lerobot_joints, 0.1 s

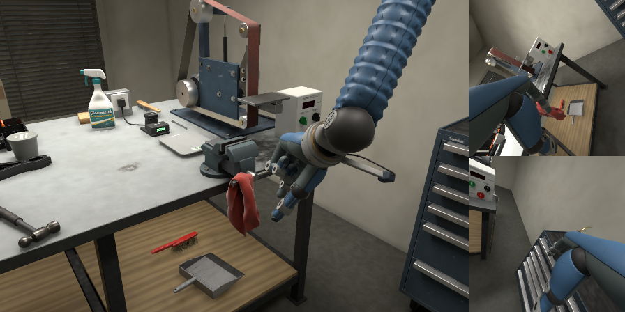R joints 128 1 55 102 82 55 -76, 642 102 1081, 0 0 -100, 100 0 0, 154, tips 26 -17 196, 37 167 199, 7 168 200, -22 168 194. L joints 132 24 -62 130 -46 66 1, 358 789 985, 9 43 -90, -99 -8 -14, 53, tips 18 -12 198, 37 -109 204, 11 -72 101, -19 -69 90. Torso joints 328. Camera -400 797 1421, 91 13 -40, 14 -99 0
{"right_j1.pos": 127.9, "right_j2.pos": 0.6, "right_j3.pos": 54.8, "right_j4.pos": 102.1, "right_j5.pos": 82.4, "right_j6.pos": 55.4, "right_j7.pos": -76.3, "right_grip.pos": 100, "right_thumb_x.pos": 26.3, "right_thumb_y.pos": -17.3, "right_thumb_z.pos": 196.4, "right_index_x.pos": 37.1, "right_index_y.pos": 167.0, "right_index_z.pos": 198.5, "right_middle_x.pos": 7.0, "right_middle_y.pos": 167.8, "right_middle_z.pos": 199.6, "right_ring_x.pos": -22.1, "right_ring_y.pos": 168.4, "right_ring_z.pos": 193.7, "left_j1.pos": 131.8, "left_j2.pos": 23.9, "left_j3.pos": -62.0, "left_j4.pos": 129.7, "left_j5.pos": -45.5, "left_j6.pos": 66.5, "left_j7.pos": 1.3, "left_grip.pos": 34, "left_thumb_x.pos": 18.3, "left_thumb_y.pos": -11.8, "left_thumb_z.pos": 197.9, "left_index_x.pos": 37.0, "left_index_y.pos": -108.7, "left_index_z.pos": 204.3, "left_middle_x.pos": 10.8, "left_middle_y.pos": -72.0, "left_middle_z.pos": 101.2, "left_ring_x.pos": -19.3, "left_ring_y.pos": -68.8, "left_ring_z.pos": 89.5, "t1.pos": 327.6}

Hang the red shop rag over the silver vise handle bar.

{"right_j1.pos": 127.9, "right_j2.pos": 0.6, "right_j3.pos": 54.7, "right_j4.pos": 102.1, "right_j5.pos": 82.3, "right_j6.pos": 55.4, "right_j7.pos": -76.2, "right_grip.pos": 100, "right_thumb_x.pos": 26.3, "right_thumb_y.pos": -17.3, "right_thumb_z.pos": 196.4, "right_index_x.pos": 37.1, "right_index_y.pos": 167.0, "right_index_z.pos": 198.5, "right_middle_x.pos": 7.0, "right_middle_y.pos": 167.8, "right_middle_z.pos": 199.6, "right_ring_x.pos": -22.1, "right_ring_y.pos": 168.4, "right_ring_z.pos": 193.7, "left_j1.pos": 135.6, "left_j2.pos": 24.3, "left_j3.pos": -70.0, "left_j4.pos": 129.7, "left_j5.pos": -53.4, "left_j6.pos": 67.4, "left_j7.pos": 4.4, "left_grip.pos": 35, "left_thumb_x.pos": 18.5, "left_thumb_y.pos": -11.7, "left_thumb_z.pos": 198.1, "left_index_x.pos": 37.0, "left_index_y.pos": -111.7, "left_index_z.pos": 204.3, "left_middle_x.pos": 10.8, "left_middle_y.pos": -71.4, "left_middle_z.pos": 101.6, "left_ring_x.pos": -19.4, "left_ring_y.pos": -68.8, "left_ring_z.pos": 89.4, "t1.pos": 327.5}
